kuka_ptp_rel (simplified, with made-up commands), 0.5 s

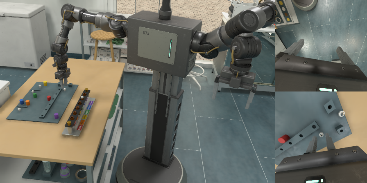R joints 51 99 -115 97 -26 -1 -7, 138 -676 53, 0 0 -100, -100 -4 0, 29. L joints -21 137 25 110 -69 39 137, 436 436 481, 0 0 -100, 0 100 0, 110. Torso joints 852. Base. Camera 1307 474 990, -77 -37 -52, -46 89 4

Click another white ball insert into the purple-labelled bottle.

R: PTP_REL {A1 -0.96, A2 -2.39, A3 -1.95, A4 -2.09, A5 2.86, A6 0.53, A7 0.60}
L: PTP_REL {A1 -0.11, A2 0.09, A3 0.05, A4 -0.08, A5 0.04, A6 0.03, A7 0.03}
